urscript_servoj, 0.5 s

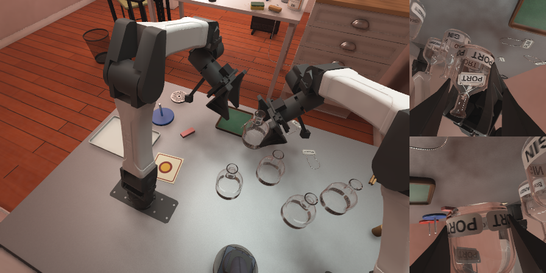R joints 37 38 69 67 38 -84, 359 56 85, -42 67 -61, -84 -55 -2, 73. L joints 5 17 91 80 35 -93, 372 160 136, -14 -81 -57, 99 -11 -10, 65. Camera -86 40 605, 56 25 -79, 42 -91 0
servoj([0.6395, 0.6690, 1.1989, 1.1751, 0.6622, -1.4724]) # right
rq_move(8) # right
servoj([0.0820, 0.2926, 1.5805, 1.4034, 0.6108, -1.6171]) # left
rq_move(33) # left

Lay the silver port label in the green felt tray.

servoj([0.6394, 0.6691, 1.1962, 1.1771, 0.6622, -1.4725]) # right
rq_move(30) # right
servoj([0.1140, 0.3371, 1.5404, 1.4348, 0.5969, -1.5992]) # left
rq_move(63) # left
